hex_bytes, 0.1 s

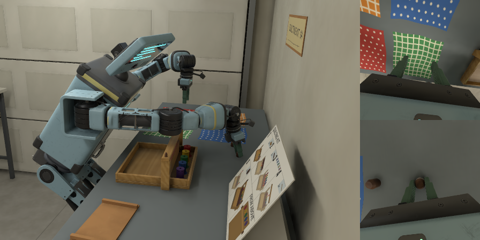R 295 642 1450, 28 96 8, 25 0 -97, 25. L 46 480 1773, -1 100 0, -21 0 -98, 59. Base. Camera 662, 1 32 95, 100 -3 0

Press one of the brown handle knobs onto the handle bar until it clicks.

801808792800800800FFF80080080080080080075F800800800
